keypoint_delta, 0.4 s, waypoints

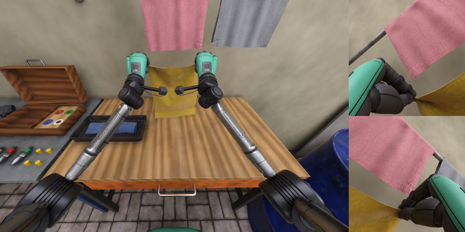R 104 164 544, 1 30 96, 0 -96 30, 0, tips 16 43 126, 21 51 126, 8 49 127, -12 47 122, -28 49 109. L -123 165 540, 1 29 96, 0 96 -29, 0, tips 13 -45 124, 22 -48 125, 6 -50 127, -13 -47 122, -28 -49 110. Base. Head 0 34. Camera 1310, 0 66 75, 100 0 0

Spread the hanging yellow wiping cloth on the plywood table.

R501536454499502499499502500t503538481i497478491m497488493l500501500 L500536454501506497501497500t506469483i497518492m499513493r500500500l500500500 B500500500
